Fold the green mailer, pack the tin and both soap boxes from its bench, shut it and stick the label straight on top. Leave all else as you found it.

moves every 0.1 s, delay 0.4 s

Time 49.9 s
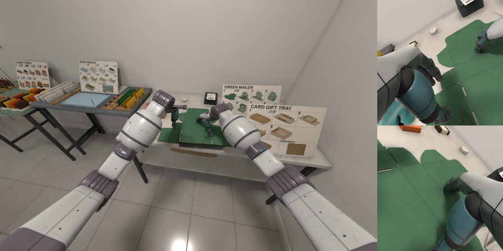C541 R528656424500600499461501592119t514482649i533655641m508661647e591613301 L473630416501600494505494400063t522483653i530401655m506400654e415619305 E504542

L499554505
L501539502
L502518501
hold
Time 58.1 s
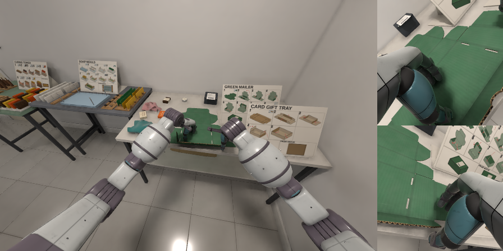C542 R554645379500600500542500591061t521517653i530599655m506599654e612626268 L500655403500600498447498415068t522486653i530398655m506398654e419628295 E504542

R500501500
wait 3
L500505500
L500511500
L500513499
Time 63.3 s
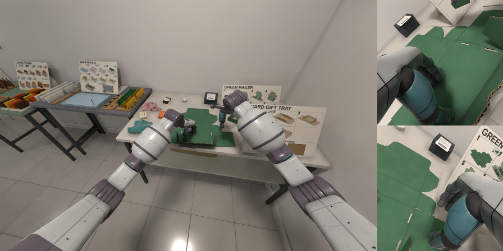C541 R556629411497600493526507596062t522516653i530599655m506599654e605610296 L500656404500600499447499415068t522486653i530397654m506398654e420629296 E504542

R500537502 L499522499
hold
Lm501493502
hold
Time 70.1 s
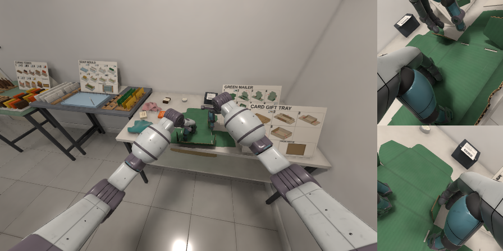C541 R542637421500600491506509599081t522508653i530611654m506608654e595607303 L500655404500600499447499415068t521486654i530398654m506398654e419629296 E504542

R499514510505485494500e507498498
R498524510505486495500
R499537508503489496500
R499548505501494498500 Lm501490503
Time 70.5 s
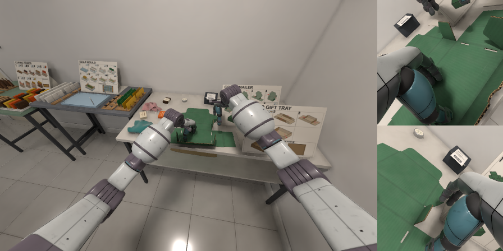C541 R549631425506600495493505600099t522498653i530617654m506617654e599604303 L500656404500600499447499415068t521486653i530398654m506398654e419629296 E504542

R499542503501498500500 L499521500t499502501
R499523502
Lt498502501
R500504502
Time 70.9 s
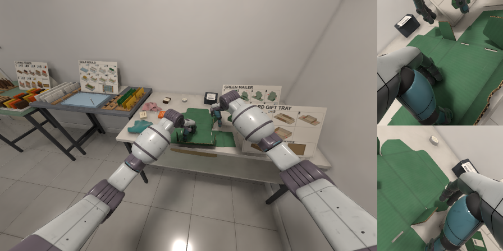C541 R549642428514599503475501597099t522498653i530617654m506618654e599607301 L500656404500600499447500415068t521487652i530398654m506398654e419629296 E504542

hold
Lm500489502
R500503501499499500500
R500504493499496500500
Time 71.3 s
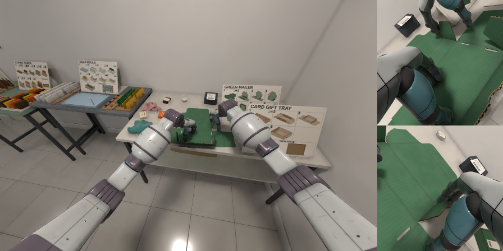C541 R548649428514599504474499597099t522498653i530617654m506618654e599609300 L500656404500600499447499415068t522486653i530398654m506398654e419629296 E504542

R499505486500492500500
R502505490500487500500
R507503500499484500500
R508502505499484501500
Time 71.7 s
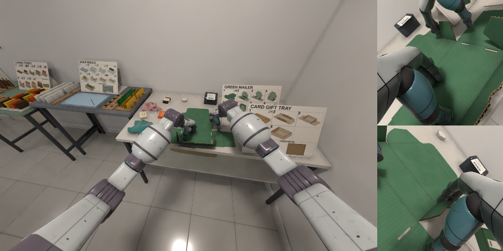C541 R548650428514599504473500596099t522498653i530617654m506618654e600609299 L500656404500600499447499415068t521486653i530398654m506398654e420629296 E504542

R508502505499484501500
R509502505499483501500
R508502505500484501500i499499501e507489504
R505503504500491501500
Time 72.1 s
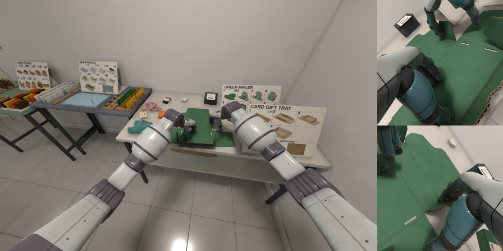C541 R550650424513599507454500589099t522498653i530618654m506618654e605608297 L500656404500600499447499415068t521486653i530398654m506398654e419629296 E504542

Ri499497501
R500503502499500500500
hold
R500502501i499496500
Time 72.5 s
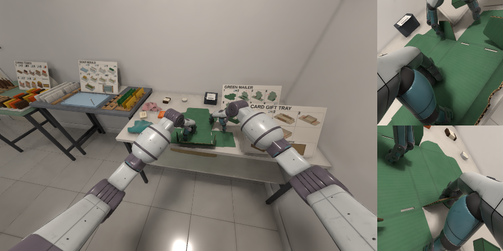C541 R553650425511599510435499576100t522498653i530620654m505618654e608604298 L500656404500600499447499415068t521486653i530398654m506398654e420629296 E504542

R499496496501500498500m502499500
R498488489502499497500 Lm501488503
R497486483504499497500i500496501m502499501
R496488480505499498500 Lm500488503
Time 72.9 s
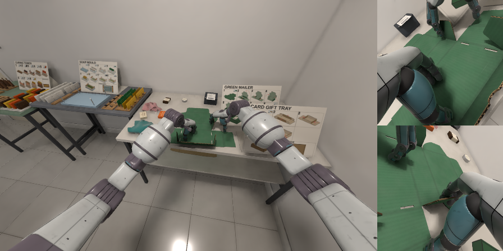C541 R553650425511599510435500576100t522498653i530619655m505618654e608604298 L500656404500600499447499415068t521486653i530398654m506398654e420629296 E504542

R497493478506499500500i499495501
R496498477507499501500
R495504475508501500500m503497499 Lm499487503
R494508475507504500500i499494500m505497499 Lt499501500
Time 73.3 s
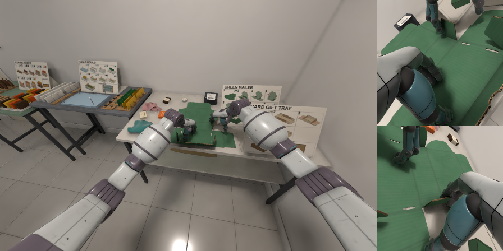C541 R552645419514598515434498576100t522498653i530619654m505619655e614605292 L500656404500600499447499415069t521487653i530398654m507398654e420629296 E504542

R492513475506504500500 Lm499487503
R493516478505504500500 Lt500501500m499487503
R495514487502502500500m505499501
Ri498493501m506500501
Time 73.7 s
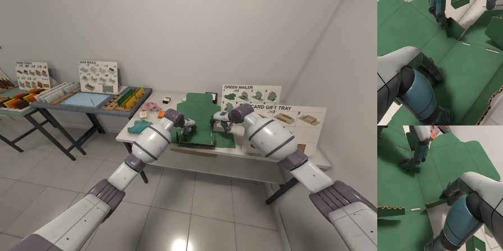C541 R551642410515595527437488577100t522498653i530619655m503619654e621611280 L500656404500600499447499416069t520487653i530398654m506398654e419629296 E504542

Rm506502501 Lm499487503
R499508502m506503501 Lt501501500
R499509501498499499500i497493501m506504501
R498511500503500501500m506504501
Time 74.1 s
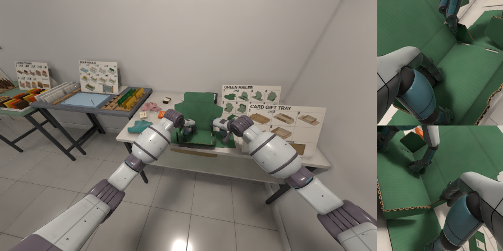C541 R549644402515593534442480579098t522498653i531619654m504615654e622617273 L500656404500600499446500416068t520486653i530398654m506398655e419629296 E504542

R497514499508501504500m506505501
R497515497510502505500i496493501
R497514498510502504500i496493501m506506500
R497511500506500502500 Lt502501501m498486502
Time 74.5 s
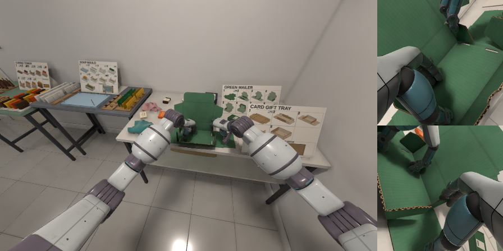C541 R549644402514592535442479579098t522498653i531619654m505615654e622618271 L500656404500600499446500416069t521487653i530398654m506398655e419629296 E504542

Ri496493501
Rm506506500 Lt502501501
R498505502m506506499
R498506502m506507499
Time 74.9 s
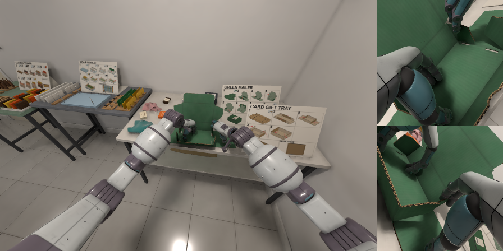C541 R548647401509587549448462576098t522498653i531618655m506616655e620626260 L500656404500600500446500416069t521487653i530398654m506398655e419629296 E504542

R498509502
R498513503i495492500m506507499 Lm499488502
R498515503m506507499
R499516503 Lt502501500
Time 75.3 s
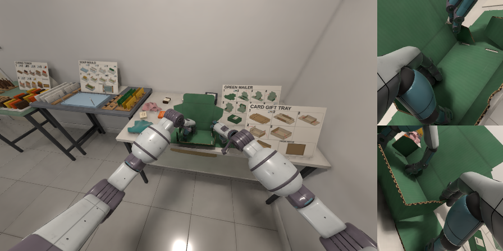C541 R548647401509586550448461576099t522498653i531618655m506616655e620626260 L500656404500600499446499416069t521486653i530398654m506397654e419629296 E504542

Ri495490501m506507500 L499522502
R499517504 L499523502t503502500
Rt502499500m507507500 Lm499490502
Ri496489501 Lm499490503
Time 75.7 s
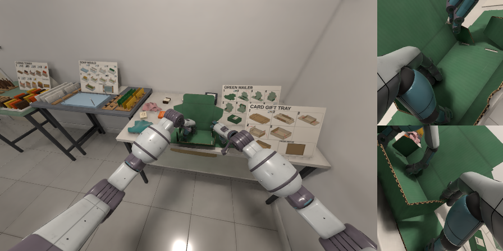C541 R548648401509586551448461576099t520499653i530619654m505617654e620626260 L500656405500600499446499416068t521485653i530398654m506396654e420629297 E504542

Rt503498500i496488501 Lt503502501
Lm499491503
L499519502t502499500i500502500m500496501
R500517504t504498500i496487501m508508500 L499501501t501500500i500501500m500499500
R500518504i496487502 L499479501t501489499i500507500m500504499
Rm508508501 L500458503t501478498i499513499m500510499
R500517502t504499501i496486502 L499449503t501472496i499518498m500512498
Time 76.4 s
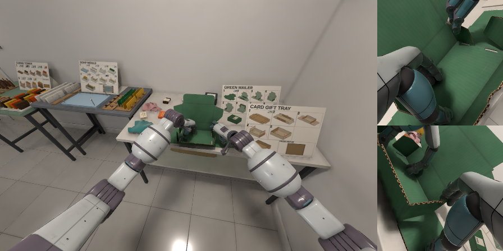C541 R548648401509586551448461576099t520499653i530620654m505617654e620627260 L500656405500600499446500416068t521486653i530398654m506396655e419629297 E504542

L490455503498497501500t499508501i500495501m500501501
Ri496485502m509508500 L479462505498494501500
Rt503498500i497492501m505505499 L465476508498491502500m500495501
Rt501504501i499494501m502500500 L454490509497489503500i500497500
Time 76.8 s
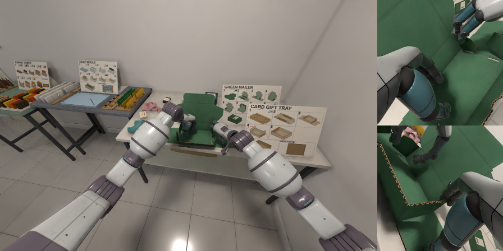C541 R548648400509586551448460576100t521498653i530619654m505617655e620626259 L500640403501600499446499416037t523465651i529412653m506404654e419625300 E504542

Rt501511501i500492501m501498500 L450496510496488503500
R500517503t502516501i500489501m501496500 L450498510497487503500
L451498510497487504500
Rt503508500m502498500 L450498510497487504500
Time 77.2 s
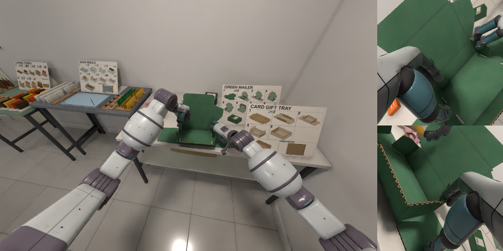C541 R548648400509586550448461576099t520498654i530619655m505617655e620626259 L486627405498600496458496410061t521482653i530401655m506401655e413620303 E504542

R500514501t503501499m502499500 L450498510497487504500
R499514501t502496499i499495500m502500500 L450501509498488504500
R499515501t503494500i499496500m502502500 L456512508498489503500
Rt503493500i499498500 L464526507498491502500
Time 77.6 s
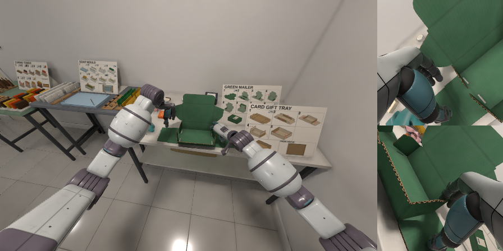C541 R548649400509586550448461576081t519512654i531615655m503611654e620626259 L463625408495599491477490403062t521483653i530401655m506400655e404617302 E504542

R500515501t503492500 L479542505499494502500
R500516502t504491500 L492551503
Ri498497500m503502500 L499555502e500514485
R501516501t504491500 L501551502e500512487
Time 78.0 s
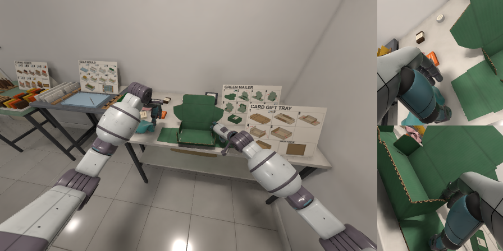C541 R548649400509586550447461576081t518512653i531616655m503611654e620626259 L444629411493599487493487401062t521483653i530401655m506400655e398616299 E504542

L501532502
Rt504490500i499497501m503502501 L501513501
L501502502
hold
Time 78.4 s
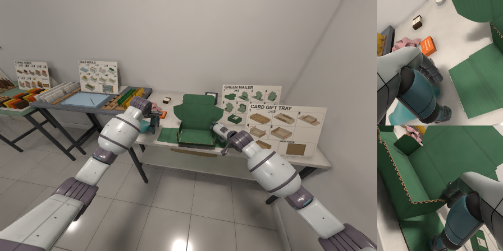C541 R548649400509586550447461576083t517512653i531618654m503612654e620626259 L441650411492599487496486401062t521483653i530401655m506400655e398621293 E504542

hold
hold
L501503502499500500500
L502503503
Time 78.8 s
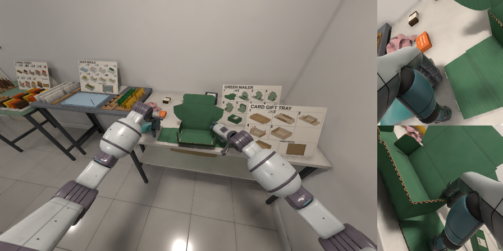C541 R548649400509586550447461576084t517512653i532619654m503613654e620626259 L441653411492599487496487401062t521483653i530401655m506400655e398622292 E504542

hold
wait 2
L500503502
L500505502
L501507502
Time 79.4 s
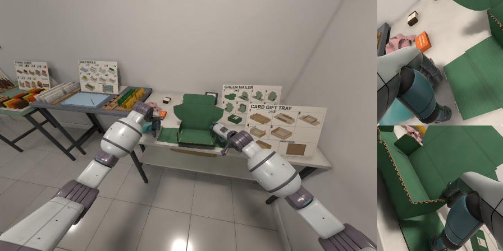C541 R548649400509586550447461576084t517512653i532619654m503613654e620626259 L442653411492599487496486401062t521483653i530401655m506400655e398622293 E504542

L501508502
L500508502
L500502502
Li500499500
L501502502
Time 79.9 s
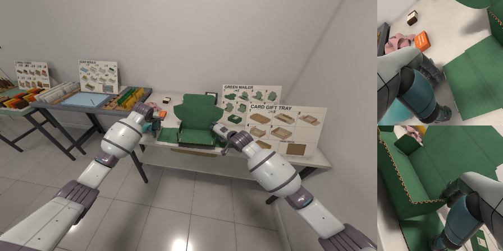C541 R548649400509586550447461576084t517512653i532619654m503613654e620626259 L442654412492599487496486401062t521483653i530402655m506400655e398623292 E504542

hold
hold
hold
hold
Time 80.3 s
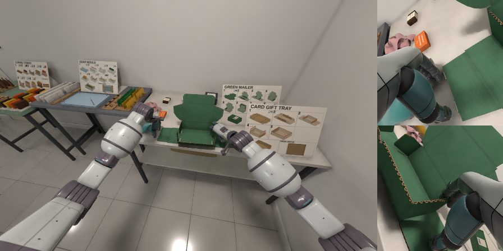C541 R548649400509586550447461576084t517512653i532619654m503613654e620626259 L442654412492599487496486401062t521483653i530401655m506400655e399623292 E504542

L502502501
L505502501
L506502501
L506502501
L506502501
L507502501
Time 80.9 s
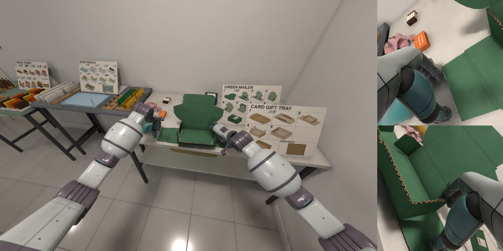C541 R548649400509586550447461576084t517512653i532619654m503613654e620626259 L443654411492599487496486401062t521483653i530401655m506400655e399623292 E504542

L500502502
Li502500500
hold
hold
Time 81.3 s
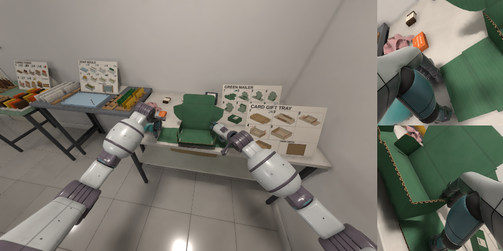C541 R548649400509586550447461576084t517511653i532619654m503613654e620626259 L445654411492599487496486401062t521483653i528401655m506400655e400623293 E504542

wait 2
L503502502
L504503502
hold
L503502501i502500500
hold
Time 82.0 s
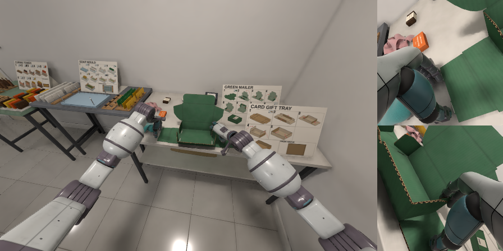C541 R548649400509586550447461576084t517512653i532619654m503613654e620626259 L444654411492599487496486401062t521483653i529401655m506400655e400623293 E504542

hold
L501500500506506497500
L499498498512510494500
L498499496515510492500i503500500
L498500497516508490500
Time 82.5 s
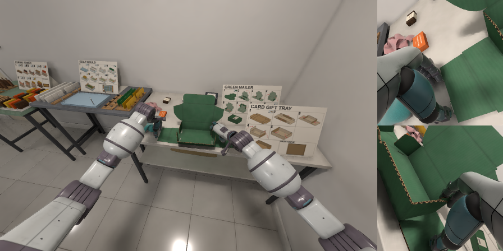C541 R548649400509586550447461576084t517511653i532619654m503613654e620626259 L444654411492599487496486401062t521483653i529401655m506400655e400623293 E504542

L499502497514505488500i503501500
L500503497512502486500
L501503498509499484500
L502503498506495483500
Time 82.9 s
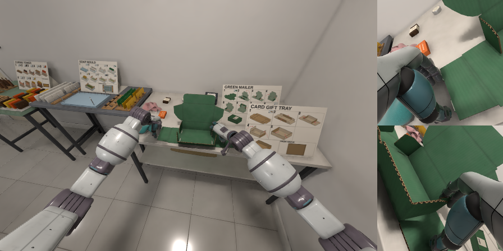C541 R548649400509586550447461576084t517511653i532619654m503613654e620626259 L443653411500600505485505401063t521483653i529400654m506400655e392628280 E504542

L504502499503492483500
L505501499501490484500i502502500
L505496500500489485500
L505490500500489485500i501502500
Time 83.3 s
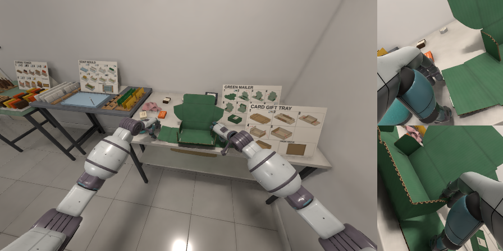C541 R548649400509586550447461576084t517511653i532619654m503613654e620626259 L443653410520596521489524403063t521483653i530400654m506400655e391634268 E504542

L508481500498492486500
L511475501496496489500t503500500i498500500
L518471502494502495500i498499500
L525473503491507502500t504501500
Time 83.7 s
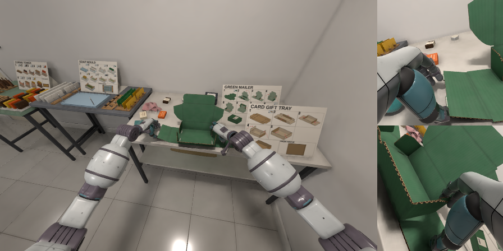C541 R548649400509586550447461576084t517512653i532619654m503613654e620626259 L445651409538588528511526404062t520483653i532401654m506400655e399640262 E504542

L530475504490510507500
L533479504489511510500
L536483502489510513500
L536487501491509514500
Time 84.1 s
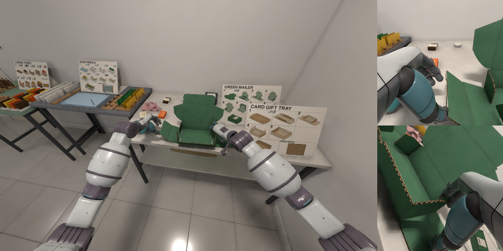C541 R548649401509586550447461576084t517512653i532619654m503613654e620626259 L451639409548585523515517403062t520483653i530401654m506400655e401638270 E504542

L523493501495505509500t501499500
hold
L500502502499500500500t500499500
hold
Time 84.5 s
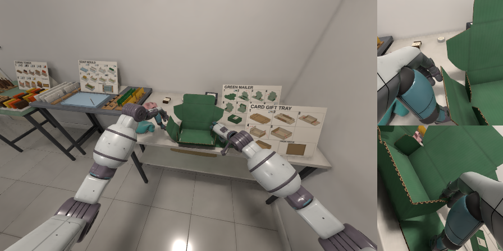C541 R548649400509586550447461576084t517511653i532619654m503613654e620626259 L465631408536593503499504400063t522484653i530401654m506400655e404628288 E504542

Lt499500500
L502502499500499501500
L505504486500494504500
L509506474499490507500
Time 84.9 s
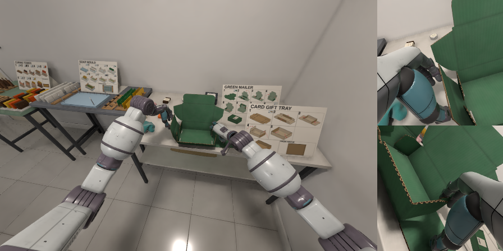C541 R548649401509586550447461576084t517511653i532619654m503613654e620626259 L469629408531595499496500400063t522483653i530401654m506400655e405627290 E504542

L512507468499491507500
L515506469499494506500
L516505473499497504500
L518504478499500503500
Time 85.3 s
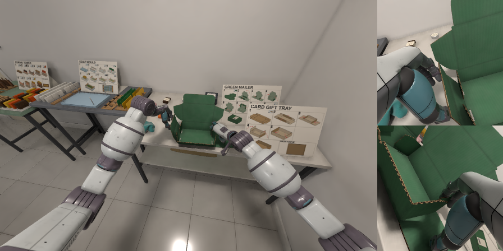C541 R548649400509586550447461576084t517511653i532619654m503613654e620626259 L470630403527596501502500400062t521483653i530401654m506400655e405630287 E504542

L520503487499500502500
L522502494499500502500
L522504497
L522508499499501501500e510501505
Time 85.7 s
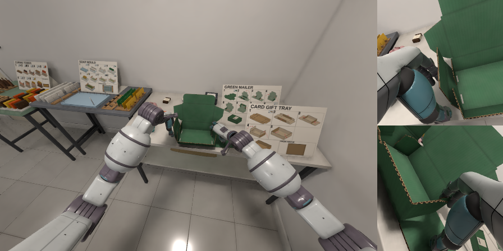C541 R548649400509586550447461576084t517511653i532619654m503613654e620626259 L475631390520598503510501401063t521483653i530400654m506400655e407634282 E504542

L520512500i501502500
L517514500
L511511500i502503500
hold
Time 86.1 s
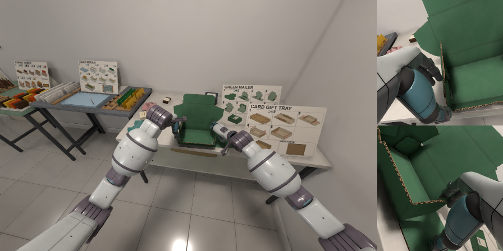C541 R548649400509586550448461576084t517511653i532619654m503613654e620626259 L484632387518598502510501401063t521483653i529399654m506400655e412635284 E504542

hold
L502505502
L501504502t500501500i501502501m500499500
L488494503t500505500i501497501m500496500
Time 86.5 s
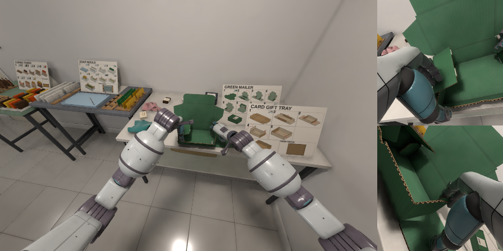C541 R548649401509586550448461576084t517511653i532619654m503613654e620626259 L489635386517599503510501401063t521483653i529400654m506400655e414636283 E504542

L471481504t500508500i501493501m500492500
L458474504499500501500t500510500i501489500m500491500
L454476502499500503500i500490499
L454479500500498504500i500493499
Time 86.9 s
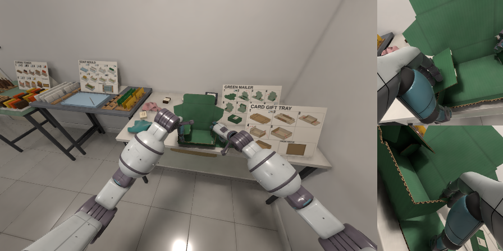C541 R548649401509586550448461576084t517511653i532619654m503613654e620626259 L489635386517598503510501400064t521484653i530400655m506400655e413636283 E504542

L457483501502496505500t500501500i499499500
L479489516503492506500i499502500e492489509
L504496534503489506500e516490525
L503508537504488504500e516496517
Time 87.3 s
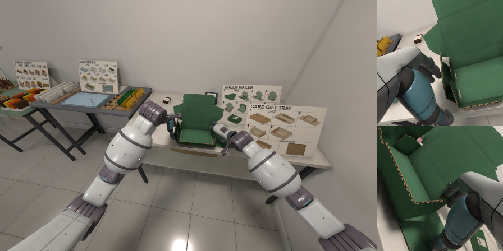C541 R548649400509586550447461576084t517512653i532619654m503613654e620626259 L471624387515599503510501401084t521494653i531389655m505390655e402631284 E504542

R501516501 L484522529507488502500
R501517501 L476535517509491501500
R500516501 L481545509509495500500
L491535504506498500500
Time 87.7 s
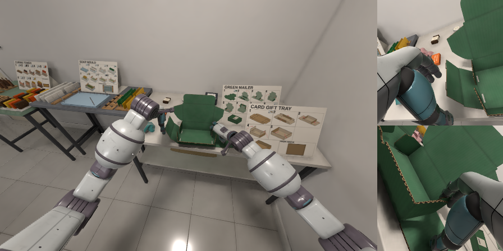C541 R548649401509586550447461576084t517512653i532619654m503613654e620626259 L463620395507599509523507403084t521494653i530389655m506390655e403627289 E504542

L498516503
hold
hold
hold
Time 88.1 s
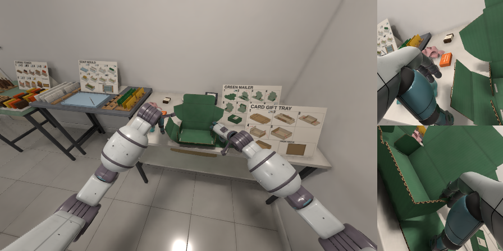C541 R548649401509586550447461576084t516511653i532619654m503613654e620626259 L455634401504598520533518407084t521494653i530390655m506390655e400633279 E504542

hold
hold
L500502502
hold
